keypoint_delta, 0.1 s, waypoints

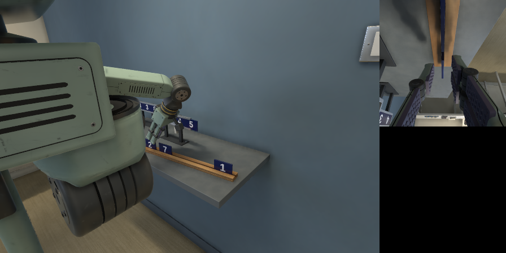R -154 327 768, -46 83 33, -58 0 -81, 26. Base. Camera 403, -1 35 93, 100 4 0

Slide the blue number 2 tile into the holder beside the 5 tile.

R493522504498500498503500507 B500500500
